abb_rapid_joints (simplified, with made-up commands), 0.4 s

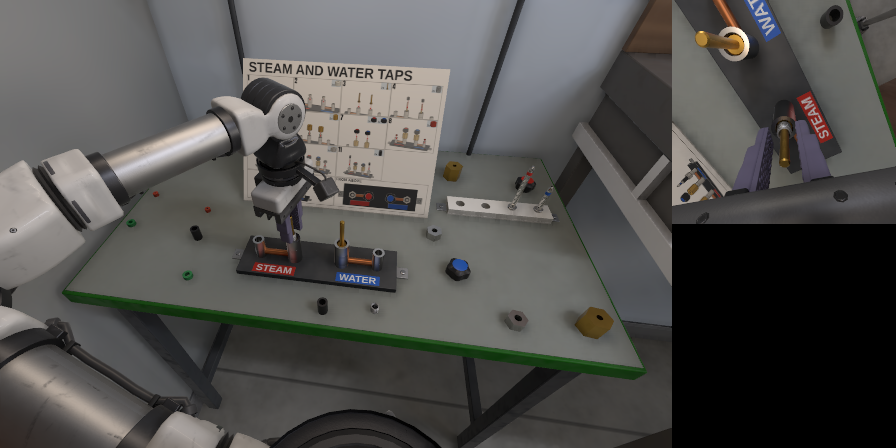R joints -82 105 82 117 72 90 69, 633 149 91, -1 -1 -100, -96 26 0, 24. Torso joints 574. Base. Head 8 46. Camera 250 12 517, 69 10 -72, 15 -99 0
MoveAbsJ [-81.8,105.3,82.0,117.1,72.1,89.9,68.9], v10, fine, tool0;
g_MoveTo 24.0;
Set_torso [574.3];
Set_base [0.0,0.0,0.0];
Set_head [8.5,45.9];

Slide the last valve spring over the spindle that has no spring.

MoveAbsJ [-81.9,110.5,75.2,115.6,64.6,93.7,68.1], v200, fine, tool0;
g_MoveTo 28.0;
Set_base [-0.1,0.0,0.0];
